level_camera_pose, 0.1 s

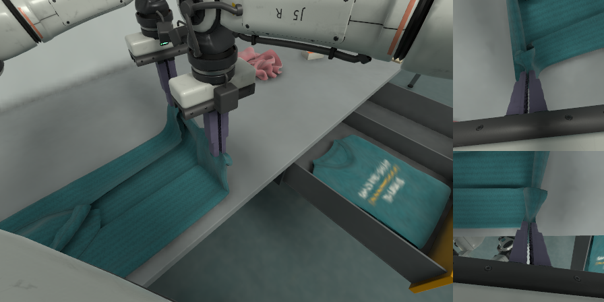R -19 337 305, 0 100 0, 84 0 54, 5. L -139 346 483, 0 100 1, -84 0 -54, 4. Base. Head 20 49. Camera 621, 0 75 66, 100 0 0
R495584326500600500584500554005 L465587371500600501416500446004 B500500500 E500500

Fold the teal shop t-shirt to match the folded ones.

R494583325500600500585500553004 L464585370500600500415500447004
